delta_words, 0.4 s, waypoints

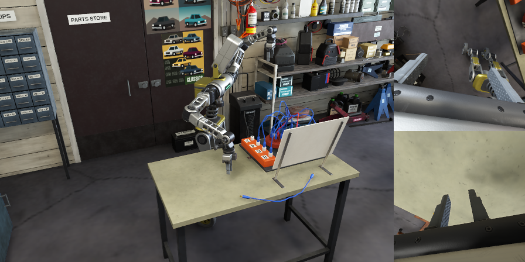R 154 1063 1568, 4 99 -11, 35 9 93, 34. L 542 629 2451, 0 100 0, -42 0 -91, 110. Base. Camera 1151, -2 45 89, 100 4 0

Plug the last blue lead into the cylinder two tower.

R left 18 down 31 near 104 tipnear 5 ccw 2 tipright 15 L right 0 B500500500
